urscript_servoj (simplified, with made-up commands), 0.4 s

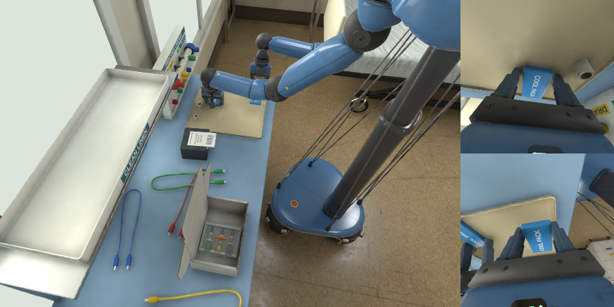R joints -26 22 74 20 -96 -90, 483 65 911, -16 30 -94, -88 -47 0, 55. L joints 9 29 54 19 -76 -72, 630 227 862, 17 -30 -94, 86 51 0, 68. Torso joints 786. Base. Camera -78 983 1860, 36 -45 -81, -78 -63 1
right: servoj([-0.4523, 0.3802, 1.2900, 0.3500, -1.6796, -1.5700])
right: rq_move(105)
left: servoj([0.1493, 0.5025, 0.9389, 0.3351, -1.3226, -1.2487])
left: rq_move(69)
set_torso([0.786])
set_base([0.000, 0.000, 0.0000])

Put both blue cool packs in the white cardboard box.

right: servoj([-0.4523, 0.3796, 1.2919, 0.3508, -1.6806, -1.5695])
right: rq_move(121)
left: servoj([0.1509, 0.4962, 0.9504, 0.3285, -1.3236, -1.2494])
left: rq_move(116)
set_base([0.000, 0.000, -0.0001])
